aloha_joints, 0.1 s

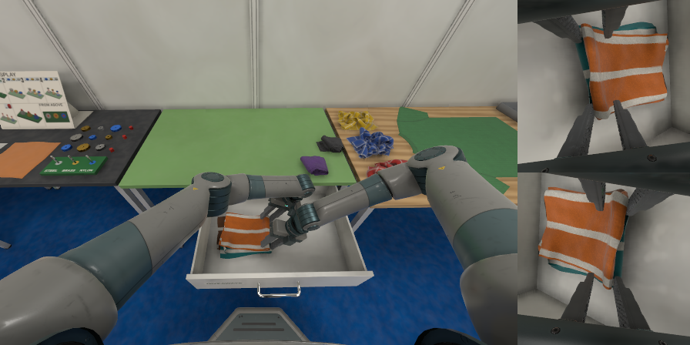R joints 74 29 -128 109 48 -26 102, 434 -39 692, -1 48 -88, 1 -88 -48, 35. L joints 61 -11 -101 54 60 -97 -106, 558 -37 692, 0 47 -88, -1 88 47, 35. Torso joints 744. Base. Head 0 48. Camera 135 -2 1467, 67 0 -75, 0 -100 0
[1.059, -0.187, -1.766, 0.950, 1.042, -1.688, -1.854, 0.27, 1.290, 0.508, -2.241, 1.909, 0.842, -0.457, 1.772, 0.27, 0.744, 0.000, 0.000, 0.000, 0.001, 0.838]

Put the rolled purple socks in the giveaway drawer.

[1.068, -0.188, -1.746, 0.965, 1.050, -1.680, -1.851, 0.27, 1.311, 0.525, -2.241, 1.941, 0.860, -0.501, 1.760, 0.27, 0.744, 0.000, 0.000, 0.000, 0.001, 0.838]
